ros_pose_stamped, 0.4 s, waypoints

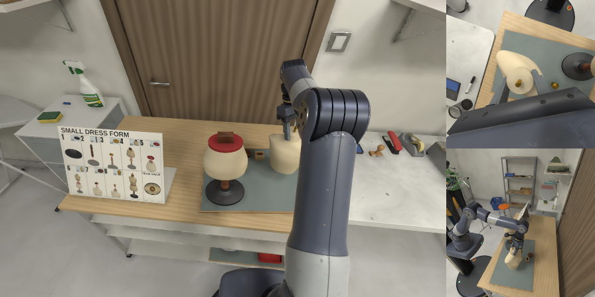R 587 -53 1066, -28 -20 -94, -58 82 0, 48. Base. Head 5 46. Camera 22 160 1555, 69 6 -72, 9 -100 0
pose: {position: {x: 0.5866, y: -0.0528, z: 1.0657}, orientation: {x: 0.298, y: -0.939, z: 0.052, w: 0.165}}
gripper: {position: 0.0481}
base: {forward: 0.0000, left: 0.0000, turn_left: 0.000}
head: {pan: 0.086, tilt: 0.803}

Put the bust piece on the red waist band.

pose: {position: {x: 0.5166, y: -0.0224, z: 1.1034}, orientation: {x: 0.086, y: -0.981, z: 0.012, w: 0.172}}
gripper: {position: 0.0382}
head: {pan: 0.084, tilt: 0.803}
